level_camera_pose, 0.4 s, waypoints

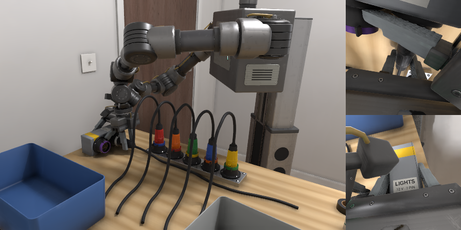R -278 432 996, -47 55 -69, -84 -2 55, 66. L -163 463 968, 13 99 -9, 58 0 82, 32. Base. Camera 496, 1 33 95, 100 -2 0
R431608499453555431416498555066 L459616492513599491558500582032 B500500500

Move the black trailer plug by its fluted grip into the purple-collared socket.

R428608501452555431416494553056 L461615490518597487557500582000
